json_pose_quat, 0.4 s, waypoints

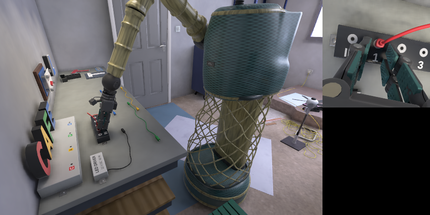R 841 -55 63, 35 -3 -94, -5 -100 1, 29. Base. Camera 865 716 516, -38 -80 -46, -90 44 -2
{"arm": {"position": [0.841, -0.055, 0.063], "rotation": [0.011, 0.984, -0.025, 0.178], "gripper": 0.029}, "base": [0.000, 0.000, 0.000]}

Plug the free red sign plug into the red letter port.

{"arm": {"position": [0.821, -0.064, 0.147], "rotation": [0.029, 0.990, 0.001, 0.135], "gripper": 0.040}}
